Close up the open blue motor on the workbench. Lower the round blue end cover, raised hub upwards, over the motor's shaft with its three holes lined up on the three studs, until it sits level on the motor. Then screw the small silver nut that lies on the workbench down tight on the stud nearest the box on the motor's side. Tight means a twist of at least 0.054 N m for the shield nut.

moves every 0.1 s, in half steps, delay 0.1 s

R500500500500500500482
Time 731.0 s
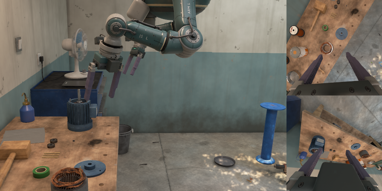C515 R481575636463587468548489413080e555506646 L466563481475595517576508564080e534518483

R497498490503492504500 L500498500
R492496475506478511500 L500496500
R489494465507468517500 L500490498
R488494461507466519500 L499482496
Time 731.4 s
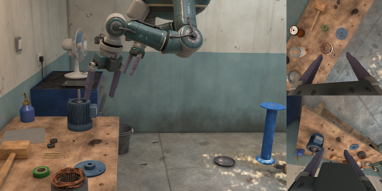C515 R480574633462586467556493418062e555506646 L466563481475595517576508564080e534518483

R486494460509466521500 L501476494
R486494460509464521500 L501470492
R486494460509464521500 L500464490e495488481
R488492459507464519500 L500460490e497478470
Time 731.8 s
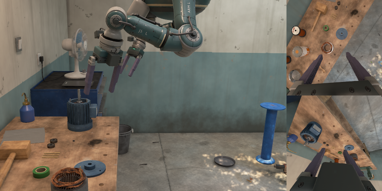C515 R477573625459583462575507434062e555506646 L466558479475595517576508564080e533517481

R487494457507466519500 L500456490e500472464
R488494459507466519500 L500456490e500468462
R488494459509464521500 L500452490e500466462
R488492459509464519500 L500452488e500464462
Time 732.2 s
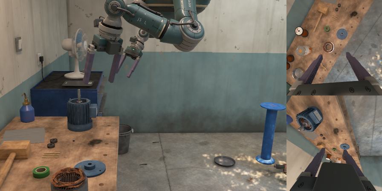C515 R475572616458579456587521455062e553506647 L466549477475595517576508564080e533512474

R488492459509464519500 L500454490e498462464
R488494459507464519500 L500456490e499460466
R490494461507464521500 L500458490e501460469
R490494459509466521500 L500462490e502460471
